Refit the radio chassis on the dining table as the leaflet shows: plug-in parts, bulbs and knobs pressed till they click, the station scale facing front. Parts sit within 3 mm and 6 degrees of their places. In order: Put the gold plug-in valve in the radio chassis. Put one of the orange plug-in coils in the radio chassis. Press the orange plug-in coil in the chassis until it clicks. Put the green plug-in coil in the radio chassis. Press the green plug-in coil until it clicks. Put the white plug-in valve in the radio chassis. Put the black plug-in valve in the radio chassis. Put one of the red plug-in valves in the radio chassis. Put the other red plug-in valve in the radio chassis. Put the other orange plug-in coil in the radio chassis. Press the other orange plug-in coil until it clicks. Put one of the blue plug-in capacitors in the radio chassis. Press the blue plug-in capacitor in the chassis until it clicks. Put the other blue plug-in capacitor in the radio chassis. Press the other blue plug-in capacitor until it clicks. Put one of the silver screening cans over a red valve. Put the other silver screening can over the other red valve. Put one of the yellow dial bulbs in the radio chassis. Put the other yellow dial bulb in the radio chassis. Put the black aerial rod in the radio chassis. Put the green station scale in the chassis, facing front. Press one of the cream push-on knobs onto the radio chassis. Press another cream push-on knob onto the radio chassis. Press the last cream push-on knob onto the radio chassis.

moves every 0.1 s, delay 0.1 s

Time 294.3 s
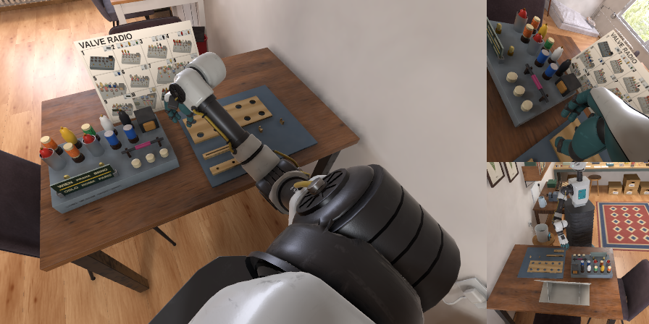C554 R457628383500600500415500552032t515523624i524570626m506571625r490541565l478539560e524615317 E451553

Rr500499501
hold
hold
hold
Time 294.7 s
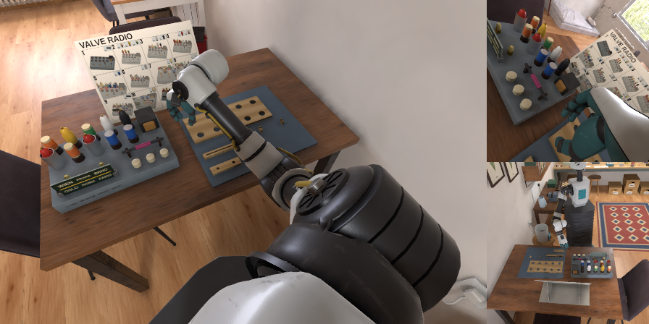C554 R457628383500600500415500552032t515523624i524570626m506571625r490540566l479539560e526614318 E451553

hold
hold
hold
hold
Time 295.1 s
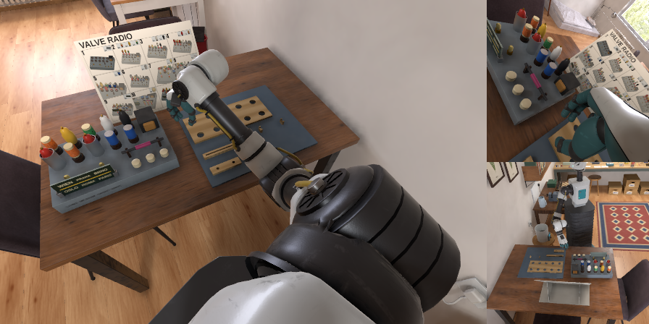C554 R457628383500600500415500552032t515523624i524570626m506571625r490540566l479539560e526614318 E451553

hold
hold
hold
hold
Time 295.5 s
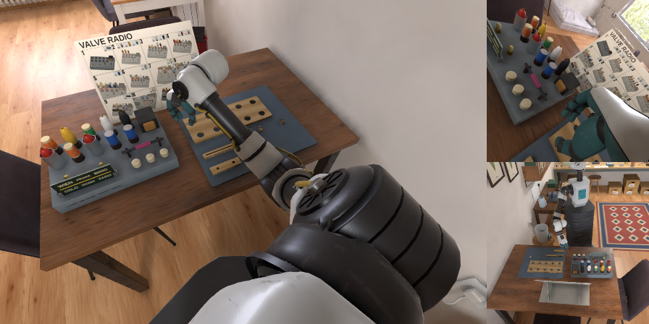C554 R457628383500600500415500552032t515523624i524570626m506571625r490540566l479539560e526614318 E451553

done
